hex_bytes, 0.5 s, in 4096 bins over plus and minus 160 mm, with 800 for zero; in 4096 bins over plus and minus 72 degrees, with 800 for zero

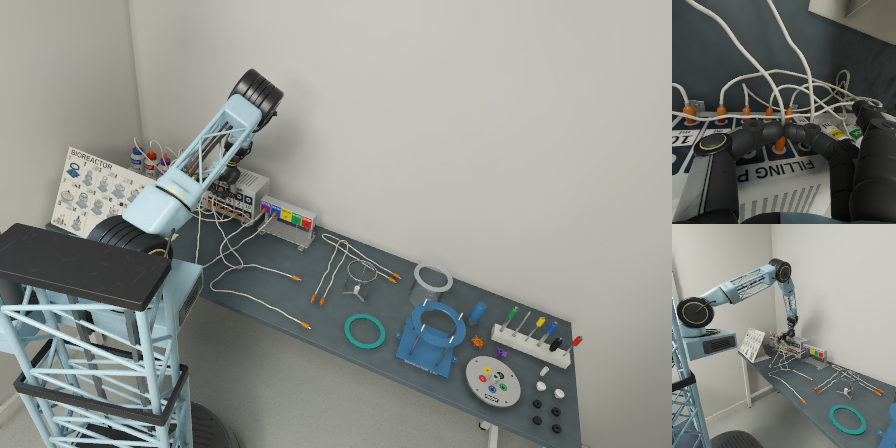R -298 1090 1448, -30 95 10, -92 -31 23, 0, tips 0 -13 160, 30 97 175, 0 7 162, -30 97 175. Base. Camera 2015, 11 62 78, 98 -17 0

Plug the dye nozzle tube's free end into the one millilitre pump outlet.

7EE7F67AE800800800FFF8008117F68007F18098007F37F7800800800800800800
